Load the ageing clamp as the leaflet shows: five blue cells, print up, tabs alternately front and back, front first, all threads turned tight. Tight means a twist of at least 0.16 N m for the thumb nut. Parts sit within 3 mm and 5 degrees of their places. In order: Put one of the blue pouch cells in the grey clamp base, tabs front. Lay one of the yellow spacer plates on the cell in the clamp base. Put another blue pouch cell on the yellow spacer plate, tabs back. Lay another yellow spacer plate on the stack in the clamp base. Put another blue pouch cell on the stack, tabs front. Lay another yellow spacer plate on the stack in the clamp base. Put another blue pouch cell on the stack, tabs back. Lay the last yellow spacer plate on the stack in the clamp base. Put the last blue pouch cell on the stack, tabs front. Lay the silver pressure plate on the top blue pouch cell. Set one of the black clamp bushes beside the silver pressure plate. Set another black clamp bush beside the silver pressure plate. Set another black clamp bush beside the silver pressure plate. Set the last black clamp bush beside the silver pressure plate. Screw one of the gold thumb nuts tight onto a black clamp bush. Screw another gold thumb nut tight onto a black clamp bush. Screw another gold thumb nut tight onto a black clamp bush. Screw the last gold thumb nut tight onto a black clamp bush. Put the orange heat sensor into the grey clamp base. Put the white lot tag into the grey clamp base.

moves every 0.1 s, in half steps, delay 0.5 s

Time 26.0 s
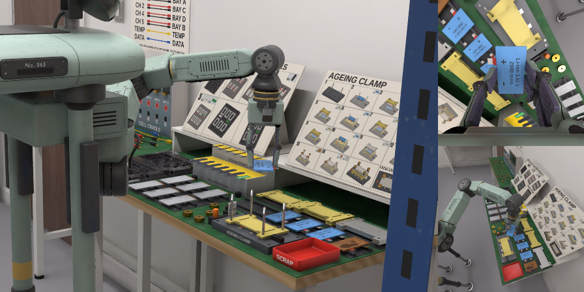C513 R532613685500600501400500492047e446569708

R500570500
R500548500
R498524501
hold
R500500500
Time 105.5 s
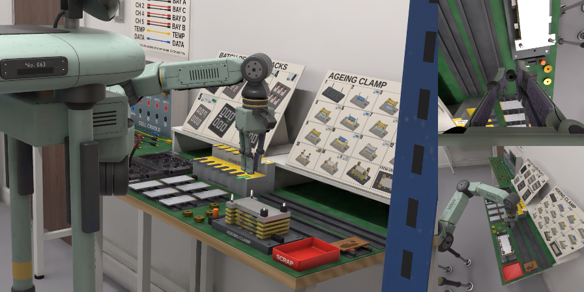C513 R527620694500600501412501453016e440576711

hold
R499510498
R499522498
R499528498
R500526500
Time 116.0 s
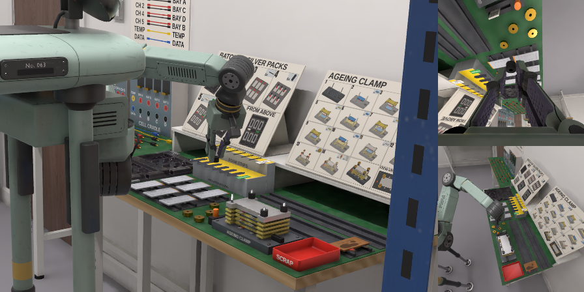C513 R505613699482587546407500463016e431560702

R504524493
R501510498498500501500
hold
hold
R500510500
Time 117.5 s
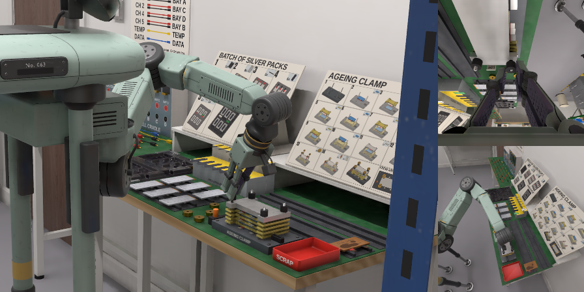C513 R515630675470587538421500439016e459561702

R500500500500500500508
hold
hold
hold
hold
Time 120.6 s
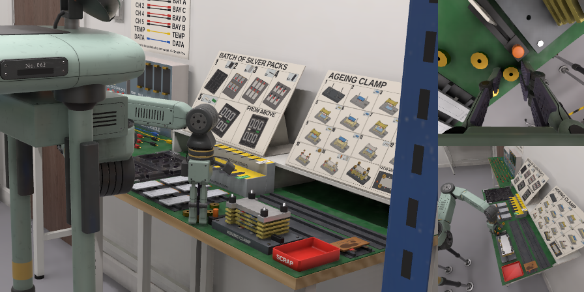C513 R494652692500600500490500401033e405588705

hold
hold
R500500500500500500494
hold
hold
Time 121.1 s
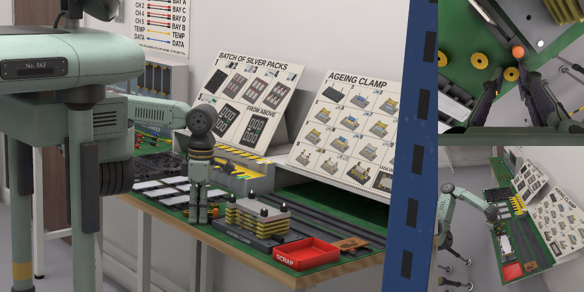C513 R494652692500600500490500401025e405588705

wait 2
R500480500
R502456499500498500500
R504418499500490500500
R507396494500476500500
R526390472500440500500
R547404450499406502500e556404485
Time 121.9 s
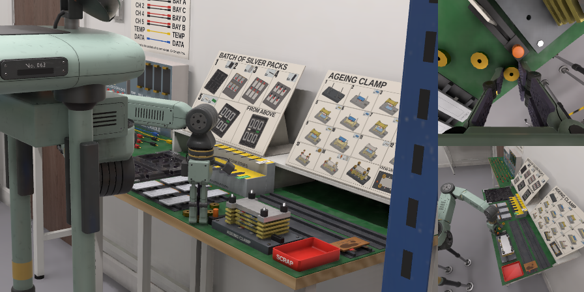C513 R494652692500600500490500401024e405588705

R561428436499390502500e575420494
R565450435500390500500e577446502
R563468435499392498500e576450496
R563476435499394498500e576454492
R565484433499396498500e586478504
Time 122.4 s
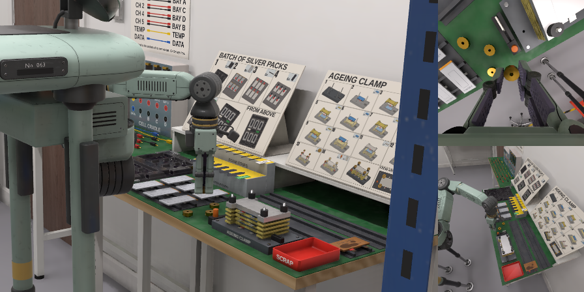C513 R498629688501600500519500402024e406576702

R568492430500394500500e599496513
R568500430498396499500e604512515
R570514429499398498500e610526516
R563528435499408498500e606540517
R544540455500438500500e581548517
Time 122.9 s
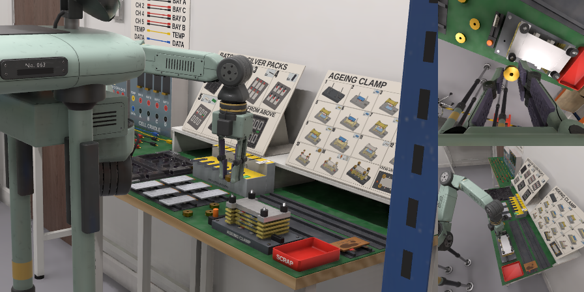C513 R514618671500600501591500460024e426559701

R521538478499468498500e544548517
R505522495e514532513
hold
R500500500
hold
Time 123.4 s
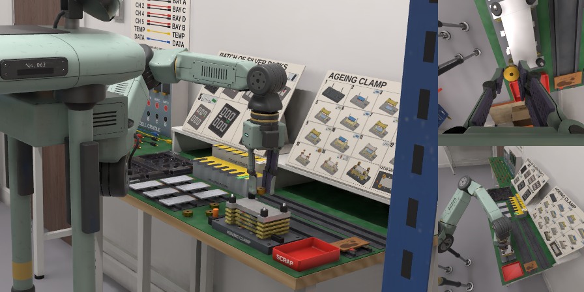C513 R531622654500600500590500543024e454563704

R500502500
R498506501
R498512501
R498514501
R500512500
hold
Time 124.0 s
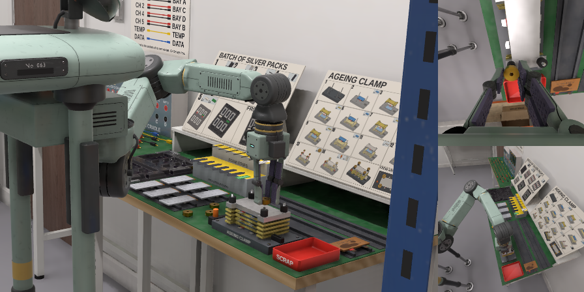C513 R532626652500600500587499550024e460569706

R500502500498510501500
R500502500498554501500
R500502500501598502500
R500502500501622502500e522558519
R500502500500626500500
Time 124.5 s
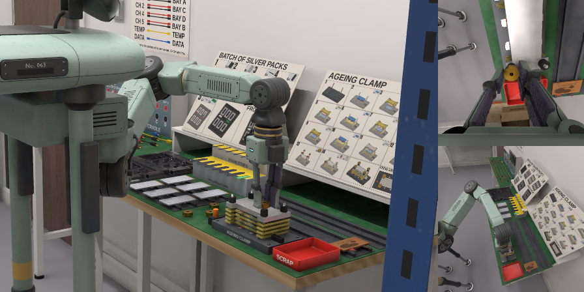C513 R532628652501600501587499550025e460570707

R501502502498624501500
R501502502500628500500e510528506
R501502502500628500500e503514503
R501502502500624500500e498498501
R501502502500626500500e499506502
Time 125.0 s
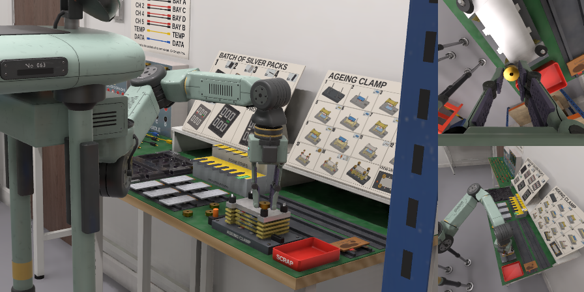C513 R532628653500600501600500495024e462577709

R501502502500624500500e500502500
R502502499500624500500e499494498
R502502499500626500500e500498500
R502502499500626500500e502500499
R502502499500626500500e504508501
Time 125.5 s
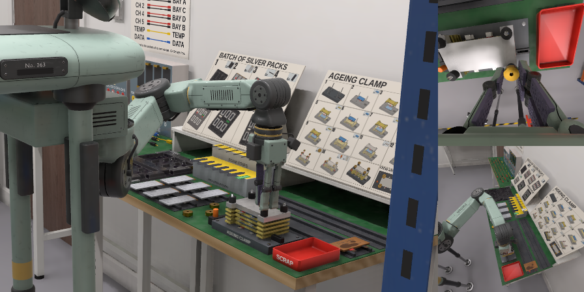C513 R532628653500600500541500409024e465584711

R502502499500626500500e499494498
R502502499500624500500e502502499
R502502499500626500500e500498500
R502502499500626500500e504506501
R502502499500626500500e500498500
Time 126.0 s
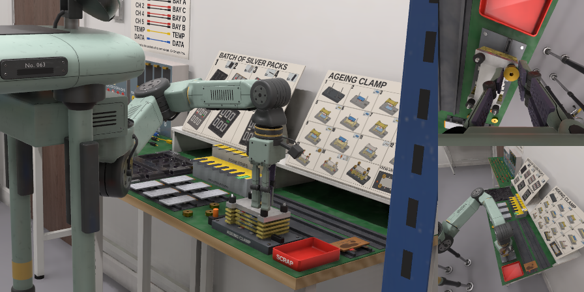C513 R532628653500600500437500422024e465584711

R500502500500624500500e501506502
R500502500500624500500e498498501
R499502498500626500500e502506501
R499502498500622500500e498498501
R499502498500624500500e503512503
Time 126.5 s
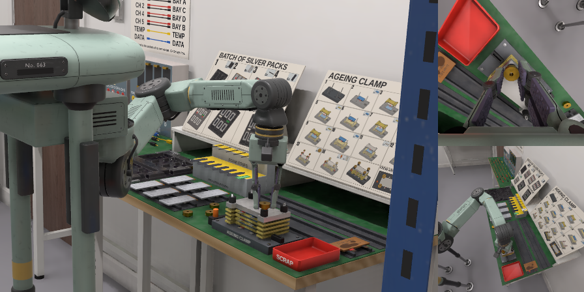C513 R533628653500600500403500523024e465584710

R500502500500624500500
R500502500500614500500
R500502500500570500500
hold
hold
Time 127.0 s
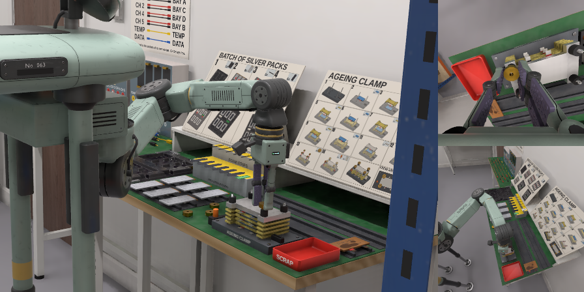C513 R532629652500600500477500597024e465584710

R500502500500492500510
R500502500500452500508
R500502500500406500500e482460496
R500500500500380500500
R500500500499376498500
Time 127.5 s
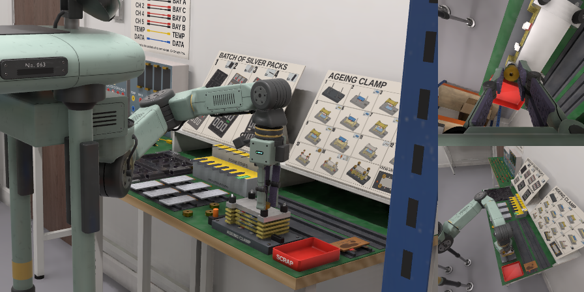C513 R532629652500600500549500587024e468591711

R502500501499376498500
R502498499500376500500e479444485
R500498500500376500500e489468491
R501500502500378500500e491484496
R501500502499378498500e496500501
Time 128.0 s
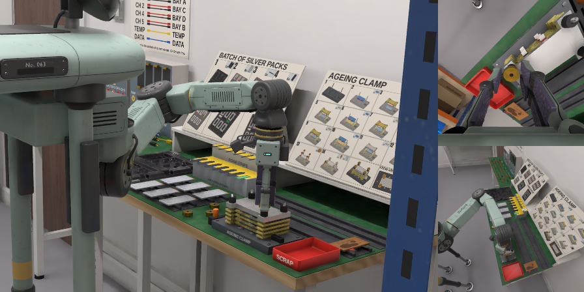C513 R532629652500600500497500600033e465584710

R501500502500376500500e498500501
R500500500500378500500e499502502
R500500500500378500500e501504502
R500500500500378500500e496498501
R500500500500376500500e499504502
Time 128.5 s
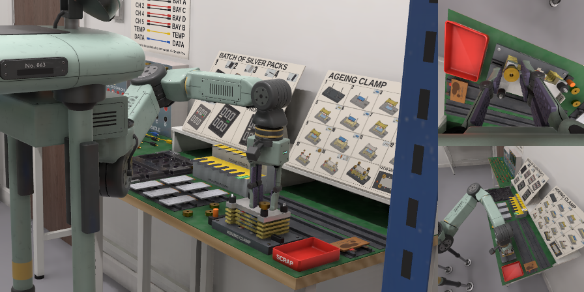C513 R532629653500600500410500543033e462574708

R500500500500376500500e501506502
R498500501500376500500e499504502
R498500501500376500500e499506502
R498500501500378500500e498496499
R500502500500378500500e499504502
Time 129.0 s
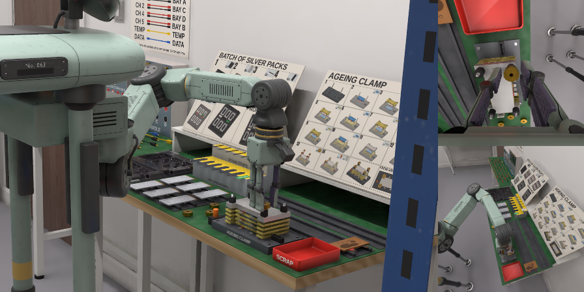C513 R533629653500600500421500439033e462574708

R500500500502376499500e500498500
R499500498500376500500e502502499
R499498498500378500500e502500499
R499500498500376500500e499496498
R500500500500394500486e499494498
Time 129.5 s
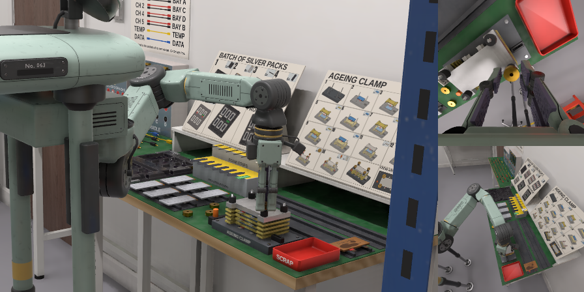C513 R532629653500600500519500402033e461575708

R500500500500476500500
R501500502500566500500e516544512
R500502500500616500500
R498502501500628500500
R500502500500628500492e507520504
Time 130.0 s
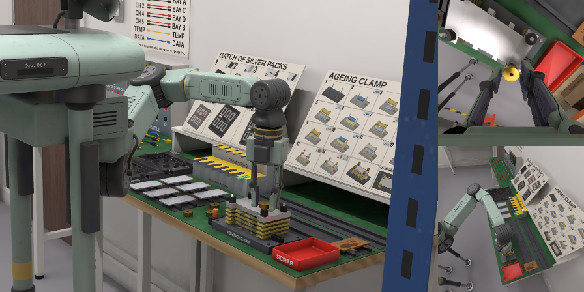C513 R532629653500600500596500473033e461575708

R500502500501628502500e500496500
R500502500501628502500e500496500
R501502502500628500500e500502500
R501502502500628500500e501508502
R501502502500628500500e499496498
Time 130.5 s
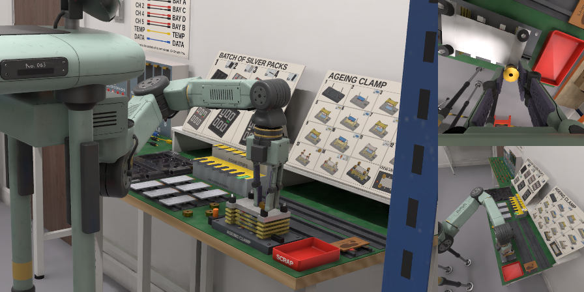C513 R532629653501600500575500434024e464584711

R501502502500628500500e504504499
R500502500502628499500e500498500
R502502499502626499500e506508500
R502502499500626500500e501494498
R502502499500628500500e502500499
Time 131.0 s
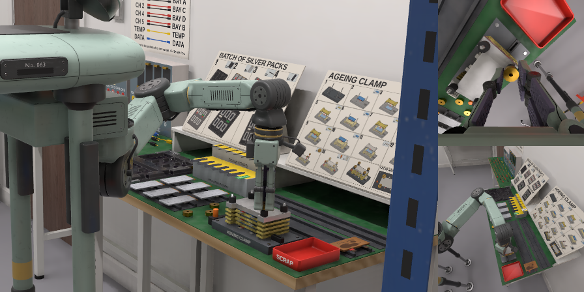C513 R532629653500600500473500404024e465584711

R502502499500628500500e498496501
R502502499500628500500e502506501
R502502499500628500500e500500500
R502502499500628500500e500498500
R502502499500626500500e498498501
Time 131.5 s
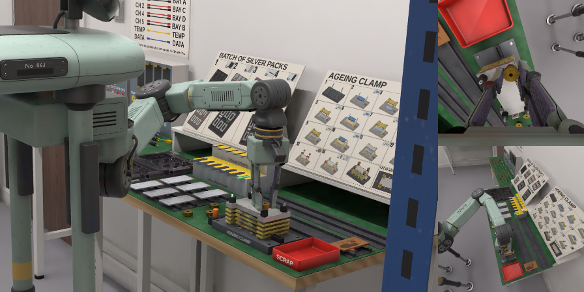C513 R532629653500600500401500483024e465584711

R499502498500628500500e501504502
R499502498500628500500e501504502
R499502498500626500500
R499502498500620500500
R499502498498576501500
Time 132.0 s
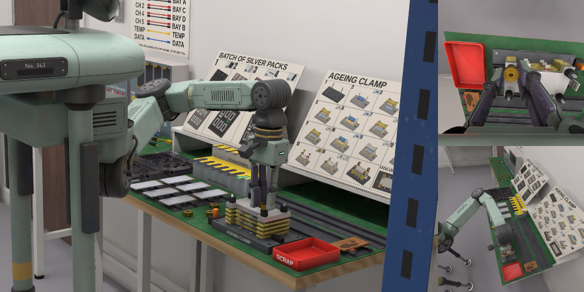C513 R532629653500600500442500582024e465584710

hold
R499502498500506500500
hold
hold
R500500500500500500500
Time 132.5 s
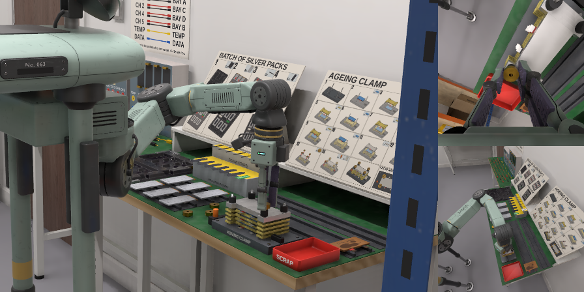C513 R532629653500600501547499588024e467588711

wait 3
R499500498500448500510
R499502498500398500508
R499502498500374500500
R500500500500374500500
R501500502500372500500e478442487
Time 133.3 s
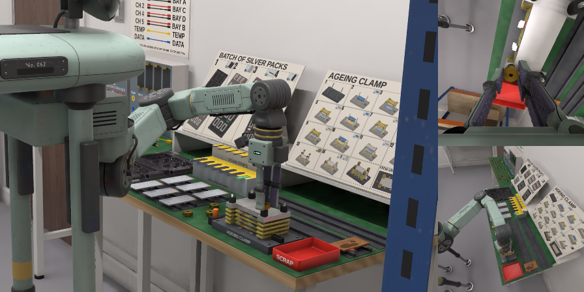C513 R532629653500600500559500581024e467590711

R502500501499374498500
R502498499499372498500e488474493
R500498500499372498500e495492497
R501500502498372501500e498500501
R501500502500374500500e501502502
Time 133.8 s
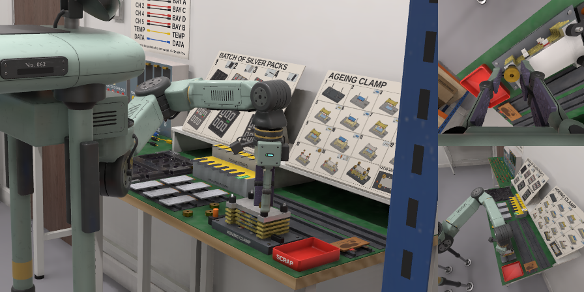C513 R532629652500600501485499599032e464582710

R500500500500372500500e498500501
R500502500500374500500e501504502
R501500502500372500500e496494499
R500500500500374500500e499502502
R498500501500374500500e498502501
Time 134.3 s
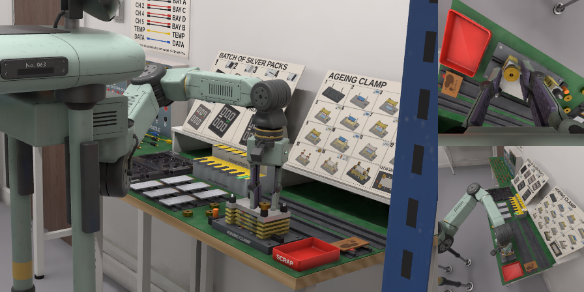C513 R532629653500600500404500529032e461574708

R498500501500372500500e498502501
R498500501500372500500e501506502
R500500500500374500500e498494499
R500500500500374500500e500498500
R500500500500374500500e502506501
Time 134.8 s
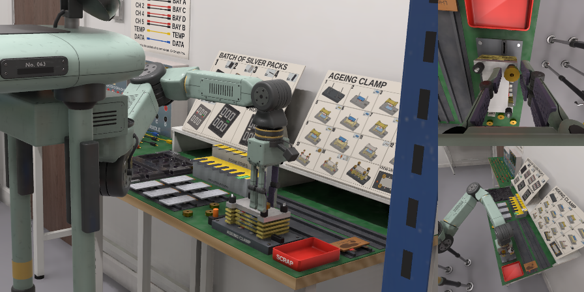C513 R533629653500600500432500427032e461574708

R499500498500372500500e500502500
R499500498500374500500e502502499
R498498501500374500500e499496498
R500500500500392500486e503508503
R500502500500472500500e510528508
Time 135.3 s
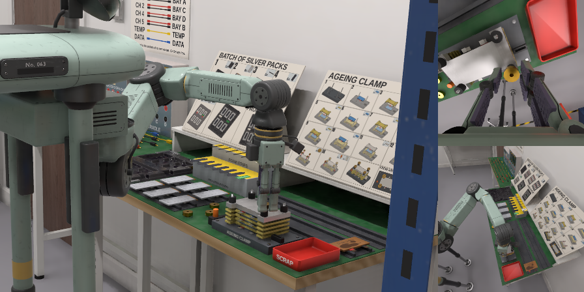C513 R532629653500600500537500407032e461574708

R500502500500566500500
R500500500500616500500
R500500500500626500500e514532506
R500500500500624500492e507520504
R500500500500626500500e501496498
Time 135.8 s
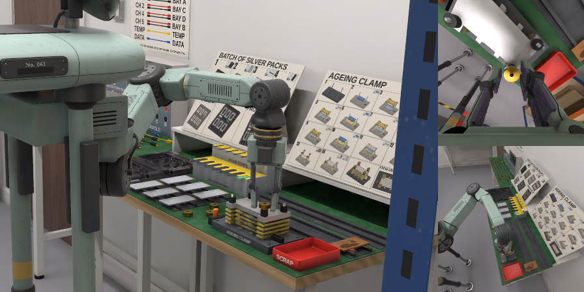C513 R532629653500600500600500490031e461575709

R500500500500624500500
R500500500500628500500e501496498
R500500500500628500500e502500499
R500500500500628500500e498492499
R500500500500626500500e504504499
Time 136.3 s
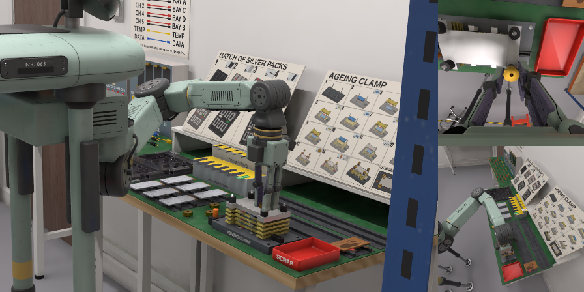C513 R532629653500600500558500418024e464584711

R500500500500626500500e501496498
R499500498500628500500e504506501
R499500498500626500500e502498499
R499500498500628500500e499494498
R499500498500626500500e499496498
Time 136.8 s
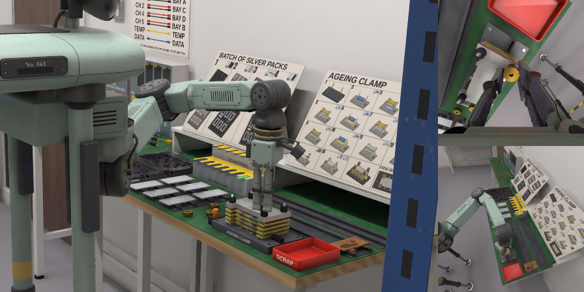C513 R532629653500600500452500412024e465584711

R499500498500626500500e502502499
R499500498500628500500e502504501
R499500498500626500500e501504502
R498500499500626500500e501506502
R498500501500628500500e496494499
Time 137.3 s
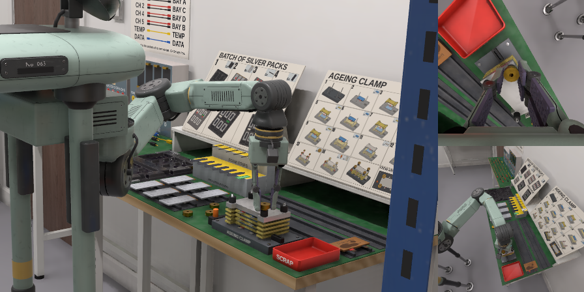C513 R533629653500600500400500505024e465584711

R498500501500626500500e498500501
R498500501500628500500
R498500501500618500500
R498500501500576500500
R500500500500532500500
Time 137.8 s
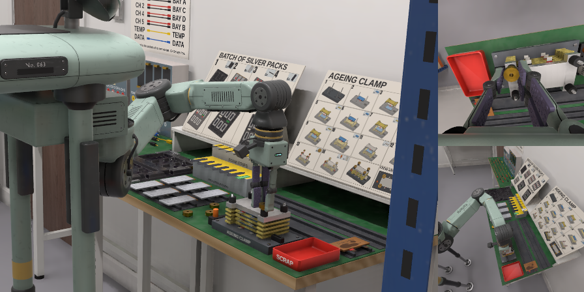C513 R532629652500600500472500596024e465584711

hold
hold
R500500500500450500510
R500500500500400500509e482456495
R500500500500376500500
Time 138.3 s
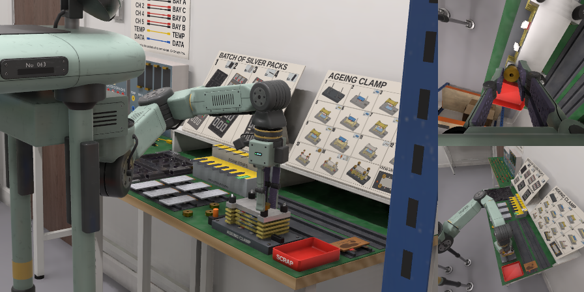C513 R532629652500600500556500583024e467590711

R500498500500374500500
R502500499500372500500
R502500499500372500500
R501500502499372498500e490474492
R501500502499372498500e496500501
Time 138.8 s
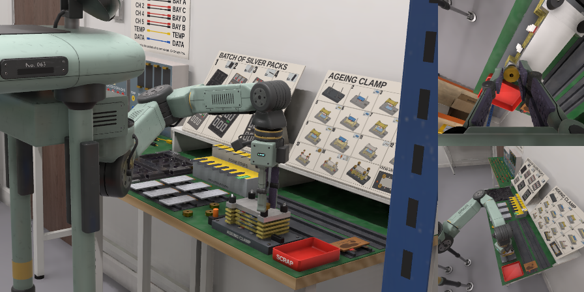C513 R532630652500600500528500596029e466586711

R501500502500374500500e499504502
R500500500498374501500e501506502
R500498500500372500500e498494499
R501500502500374500500e499502502
R501500502500372500500e500502500
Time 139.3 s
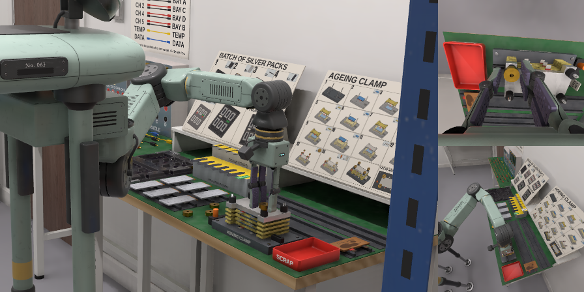C513 R532629652500600501426499567033e462574708

R500502500500374500500e498500501
R498500501500372500500e500502500
R498500501500374500500e498496499
R498500501500374500500e500502500
R498500501500374500500e499498498
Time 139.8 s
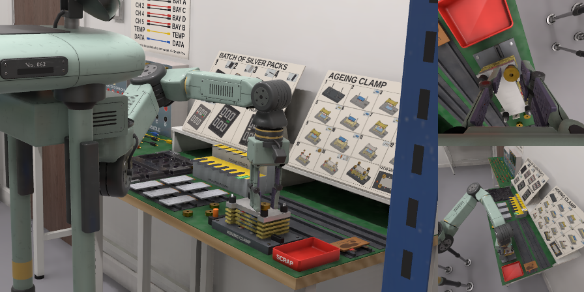C513 R532629653500600500408500462033e462575708

R499500498500374500500e500500500
R500500500500372500500e502500499
R500500500500374500500e499496498
R500500500500376500500e502502499
R498500499500374500500e499496498
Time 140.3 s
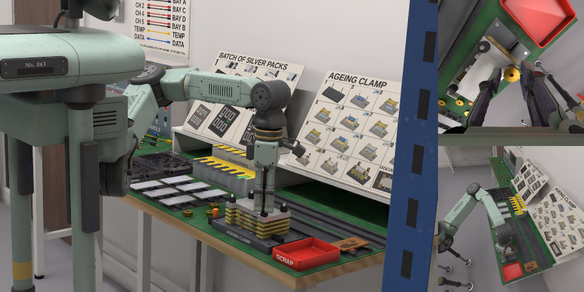C513 R532630653500600500494500400033e461575708

R499500498500390500485e505510503
R500500500500472500500
R500500500500566500500e518548512
R500500500500616500500
R498500501501626502500e514532506
